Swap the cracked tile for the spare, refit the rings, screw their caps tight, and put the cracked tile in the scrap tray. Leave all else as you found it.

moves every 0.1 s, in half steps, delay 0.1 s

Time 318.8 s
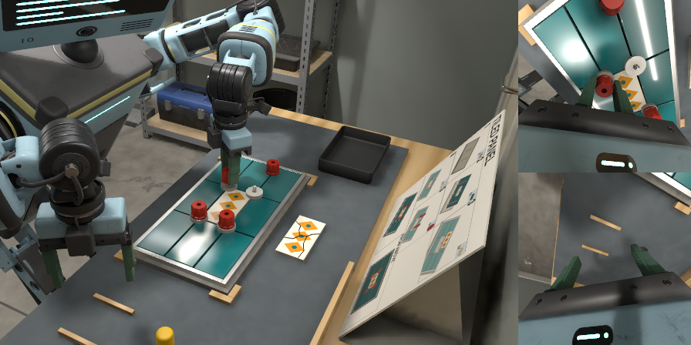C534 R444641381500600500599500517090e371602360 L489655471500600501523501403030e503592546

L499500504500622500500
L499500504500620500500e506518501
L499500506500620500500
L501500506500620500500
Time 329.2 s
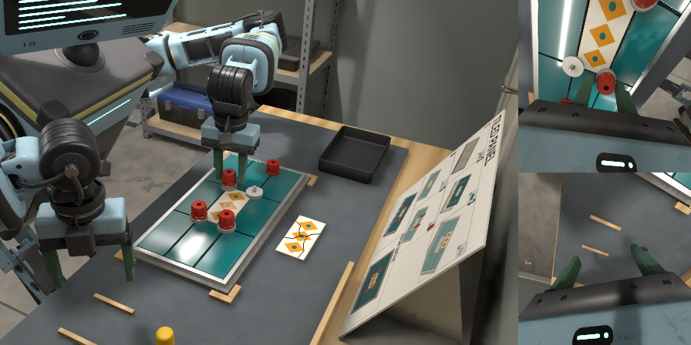C534 R444641381500600500599500517090e372603360 L489657471500600501400500506039e505598547

L500500498500380500500
L500500500500380500500
L500500500500380498500e490472500
L498500500500380500500
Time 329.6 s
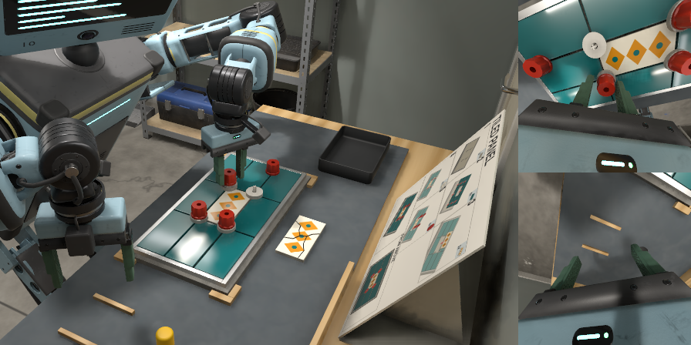C534 R444641381500600500599500517090e372603360 L489656471500600501433501426039e503593546

L498498498500380500500
L502500500500380500500
L502500500500378500500e485468499
L500500500500382500461
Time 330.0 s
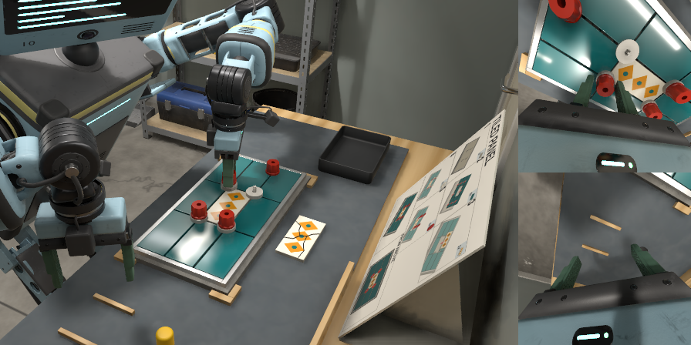C534 R444641381500600500599500517090e372603360 L489657471500600501516501401039e501588546

L498500500500416500500
L498500500500464500500
hold
L500500500500502500500
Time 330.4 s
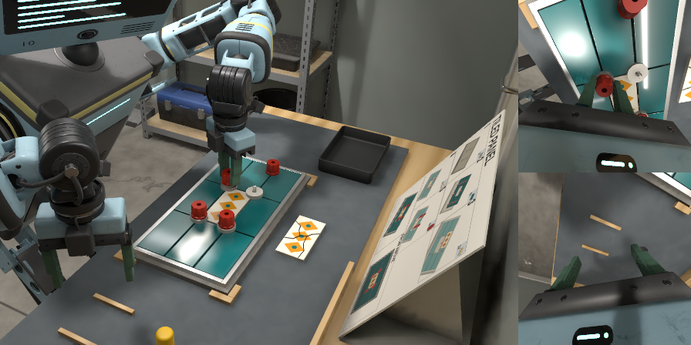C534 R444641381500600500599500517090e372603360 L489656471500600501562501421029e500585546

L500500500500536500500
L500500500500584500500
L500500500500614500500
L498500502500620500500e511524504
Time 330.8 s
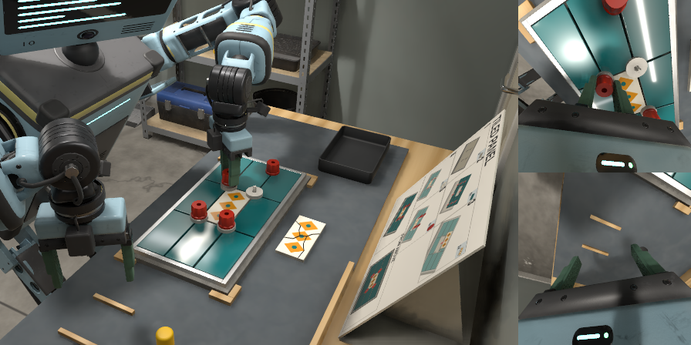C534 R444641381500600500599500517090e372603360 L489657471500600501525501403029e502589546

L498500502500620500500
L499500504500620500500
L499500504500622500500
L501500506500620500500e509522502
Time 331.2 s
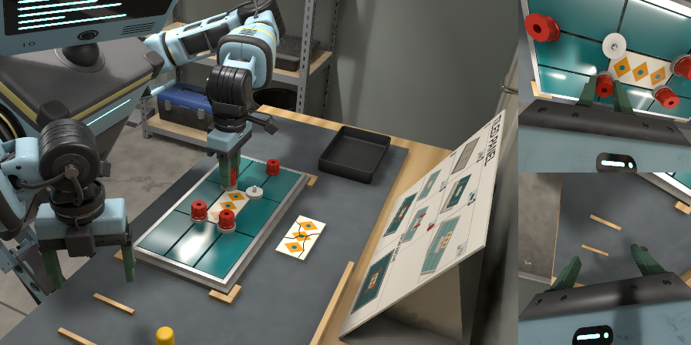C534 R444641381500600500599500517090e372603360 L488657471500600501440500420029e504595546

L501500506500620500500
L502500508500620500500
L504500507502620500500e507520503
L504500507502622500500e507520503
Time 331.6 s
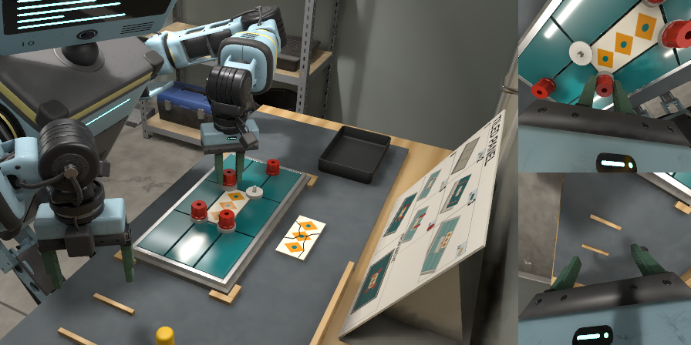C534 R444641381500600500599500517090e372603360 L488657470500600500400500497029e505599546

L504500507502622500500e507522503
L506500509502620498500e505516503
L506500509500620498500e505518503
L507500507500620498500e505518503
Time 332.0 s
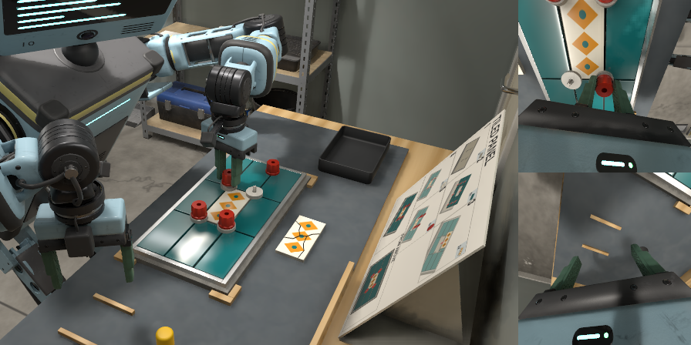C534 R444641381500600500599500517090e372603360 L488657471500600500436499577029e507604546

L507500507500618498500e505518503
L509500506500620498500e502514502
L509500506500620498500e502514502
L509500504500620498500e505520503
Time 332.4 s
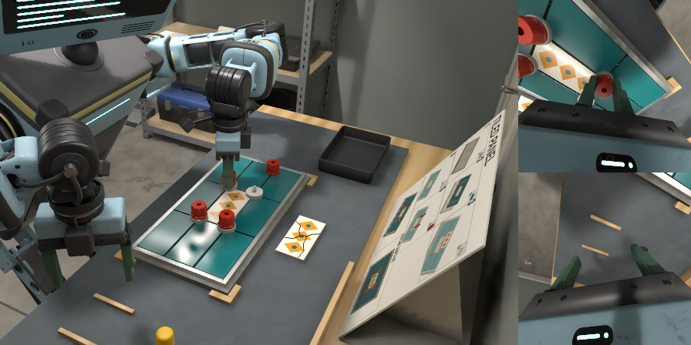C534 R444641381500600500599500517090e372604360 L487657471499600501520499598029e507607546

L509500504500620498500e504518501
L509500502500618498500e502514500
L509500502500618500500e502512502
L509500502500618500500e502510502
